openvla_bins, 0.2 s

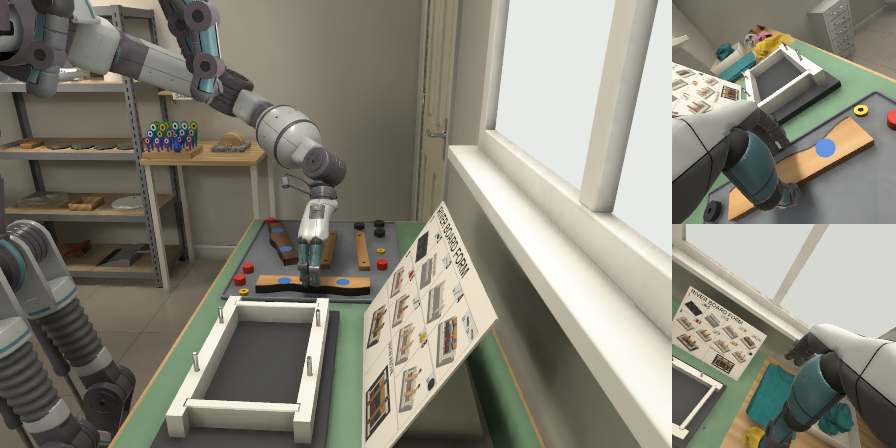R -180 -124 404, 1 93 36, 100 1 -5, 119, tips 21 -14 152, 30 130 154, 6 130 155. L -54 112 1123, 1 93 36, 7 -36 93, 58, tips 21 -20 153, 33 -98 155, 9 -98 154. Base. Camera 561, -1 -93 -36

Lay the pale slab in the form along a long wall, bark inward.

128 128 128 128 128 128 255 128 128 128 128 128 128 128 128 128 128 138 132 128 128 128 125 128 128 128 128 128 128 128 128 128 128 128 128
